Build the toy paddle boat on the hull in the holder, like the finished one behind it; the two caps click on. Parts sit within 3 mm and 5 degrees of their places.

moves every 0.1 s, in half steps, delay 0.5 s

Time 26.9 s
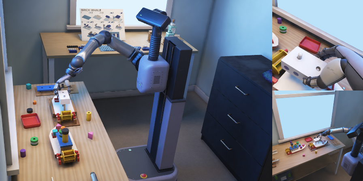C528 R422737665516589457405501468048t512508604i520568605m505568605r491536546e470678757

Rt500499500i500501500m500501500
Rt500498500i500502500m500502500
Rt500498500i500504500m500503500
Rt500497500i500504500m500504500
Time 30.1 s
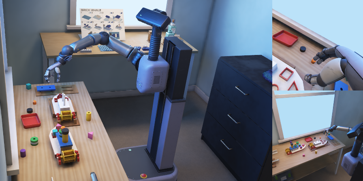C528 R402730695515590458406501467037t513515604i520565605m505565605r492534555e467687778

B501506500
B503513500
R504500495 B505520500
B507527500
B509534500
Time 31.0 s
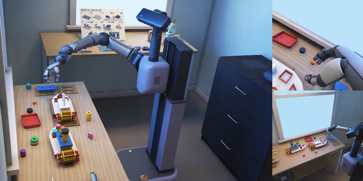C528 R401730692515590458406500467037t513514604i520564606m505565605r492534556e468687774

B515560500
B516565500
B517568500
B517571500
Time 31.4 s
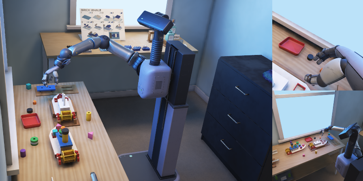C528 R403730676515590458406501467037t513514604i520564606m505565605r492534556e469687758

B518572500
B519574500
B519575500
B519575500
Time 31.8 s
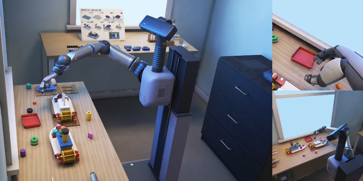C528 R405730651515590458406500467037t513514604i520564606m505565605r492534556e472687733

B518574500
B518574500
B518572500
B517569500
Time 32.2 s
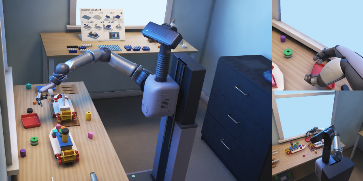C528 R408730621515590458406500467037t513514604i520564606m505565605r492534556e475687702

B516565500
B515561500
B515557500
B513552500
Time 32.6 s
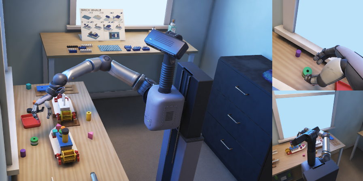C528 R412730589515590459406501467037t513514604i520564606m505565605r492534556e478687671

B512547501
B510541501
B509535500
B507528499
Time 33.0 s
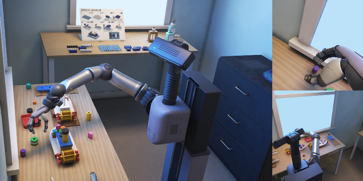C528 R414730562515590458406501467037t513514604i520564606m505565605r492534556e481687643

B505522500
B504515500
B502508500
hold
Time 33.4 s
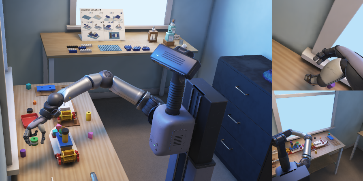C528 R416730541515590459406501467037t513514604i520564606m505565605r492534556e483687623

hold
hold
hold
hold
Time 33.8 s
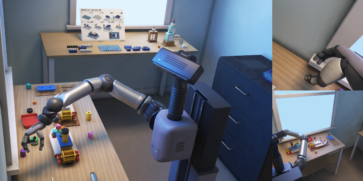C528 R417730531515590459406501467037t513514604i520564606m505565605r492534556e484687613

E491500
E468501
E434501
E400502
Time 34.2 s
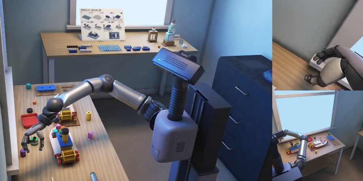C528 R417730531515590458406500467037t513514604i520564606m505565605r492534556e484687612

E372502
E357503
E357503
E371503
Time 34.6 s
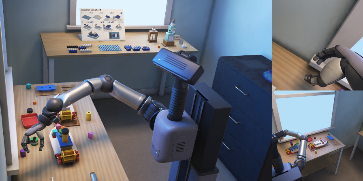C528 R417730531515590458406501467037t513514604i520564606m505565605r492534556e484687612

E399502
E436501
hold
hold
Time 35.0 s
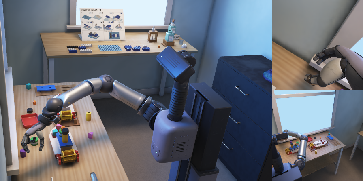C528 R417730531515590458406501467037t513514604i520564606m505565605r492534556e484687612

hold
hold
hold
hold
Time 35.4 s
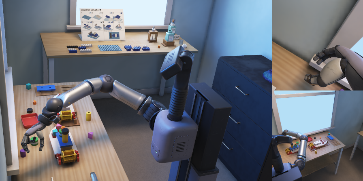C528 R417730531515590458406500467037t513514604i520564606m505565605r492534556e484687612

R499504504500508500500
R495506512500518500500
R492512521500528500500
R490516528500536500500
R488520531500542500500
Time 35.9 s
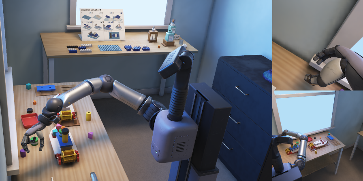C528 R417730531515590458406500467037t513514604i520564606m505565605r492534556e484687612

R487520533500546500500
R487522533500546500500
R487522533498546501500
R487522533498546501500
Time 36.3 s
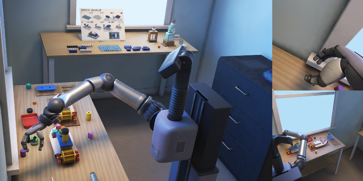C528 R416731533511590457403501477037t513514604i520564606m505565605r492534556e485685613

R487522533500548500500
R485520534501548502500
R485522534501548502500
R485520534499548502500
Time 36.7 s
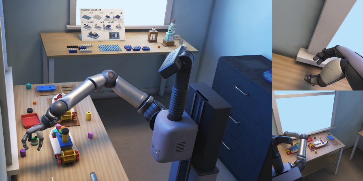C528 R413734539500590456400501502037t513514604i520564606m505565605r492534556e487680612

R487520533498546501500
R486522531500546500500
R487522533500546500500
R484522532501546502500
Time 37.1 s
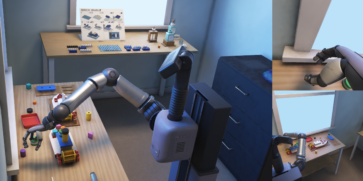C528 R410738544487589457404500529037t513514604i520564606m505565605r492534556e489676609

R484522532501548502500e495504462
R484522532501548502500e494508460
R486522531500546500500
R486522531500546500500
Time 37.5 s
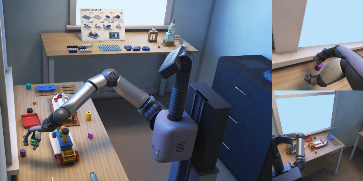C528 R407741550476589461415500553037t513514604i520564606m505565605r492534556e489675604

R486522531500546500500
R486520529501544502500
R486518525501538502500
R491514519501530502500
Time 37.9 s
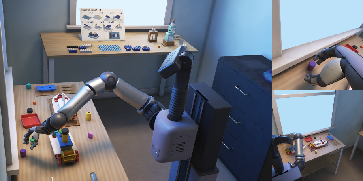C528 R404744556466589469433500574037t513514604i520564606m505565605r492534556e487676598

R494512514500522500500
R497508509500514500500
hold
hold
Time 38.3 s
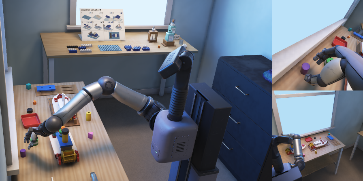C528 R401748562459589479454500589037t513514604i520564606m505565605r492534556e486680593

R502500499
hold
hold
R493516496
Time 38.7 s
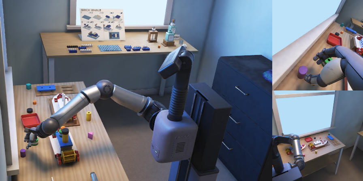C528 R400749564456589484466500594037t513514604i520564606m505565605r492534556e484683590

R486532494t500501500i500499500
R481544491t500505500i500497500m500498500r500500499
R481544491t500503500i500496500m500497500
R483538492t500504500i500494500m500495500
R486532494t500504500i500494500m500495500
R490522495i500494500m500495500
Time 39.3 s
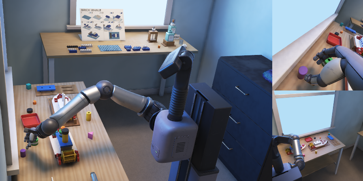C528 R399750564456589484466500594037t513514604i520564606m505565605r492534556e484684590

Rt500504500i500494500m500495500
Rt500504500i500494500m500495500
R502502499t500504500i500494500m500495500
Rt500499500i500499499m500495500
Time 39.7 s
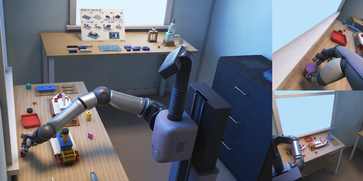C528 R396757563456589485466500594030t513518604i520560606m505561605r492534555e482690587

Rt500503499i500496499m500499499
Rt500510498i499495498m500498499r500500499
Rt501516496i499493498m500497498r500500497
Rt501512497i499494498
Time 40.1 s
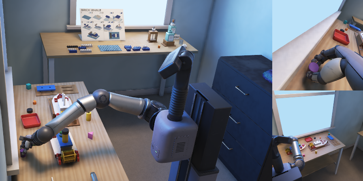C528 R395759563456589484466500594021t513521605i520554606m505555605r492534555e481693585

Ri499493498
R502490506t501511497m500495498r500500498
R504468513500502500500r500500498
R508446533500506500500t501512497r500500498
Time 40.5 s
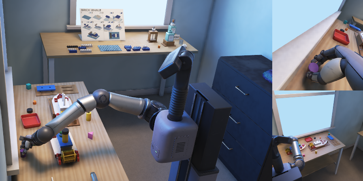C528 R395759563456589484466500594019t513521605i520552606m505554605r492534555e481693585

R515430558500512500500i498492498r500500498
R520422582502516499500r500501498
R524418595502520499500
R526416601502522499500
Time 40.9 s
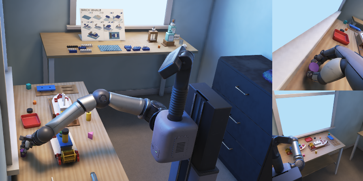C528 R395759563456589484466500594018t513522604i521552606m505554605r492534552e481693585

R526416601500522500500r500501498
R526416601500522500500t502513497
R524418603502522499500
R525424605502522499500r500501499
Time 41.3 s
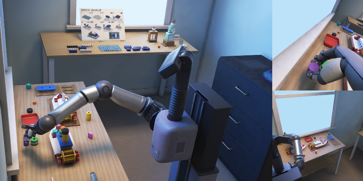C528 R397747573455589488473500596018t513522604i520552606m505554605r492534549e483685592

R527436611502524499500t502514496e537466554
R528450617502524499500
R531466624502526499500i499491497m500494498
R529478627502526499500
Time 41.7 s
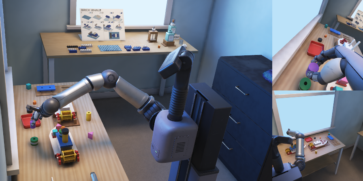C528 R401733590454589493485500599018t513522604i520552606m505554605r492536547e488676603

R530490629502528499500
R530496629502528499500t502515496
R532500628502528501500
R532500630502528501500
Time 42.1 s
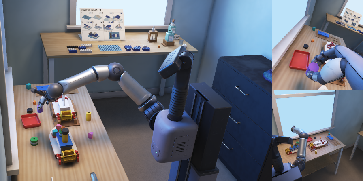C528 R405722609454589500498499600018t513523604i520553606m505554605r491536546e494670613

R532500630502528499500
R530500631502528499500
R530500629502528499500
R530502629502526499500
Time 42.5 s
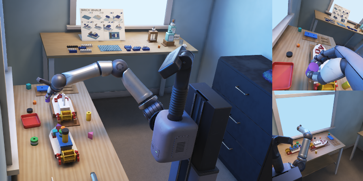C528 R410720631455589508514498599018t513523604i521552606m505554605r491536546e498669623

R529504627502526499500
R528512617502524499500
R523524600502522499500
R519538578500518500500
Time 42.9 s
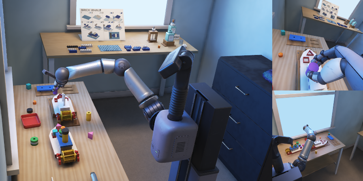C528 R415720654457589515529498596018t513523604i521552606m505554605r491536546e502671631

R514550554501512502500
R510558535501508502500
R506564519
R503566510502502499500
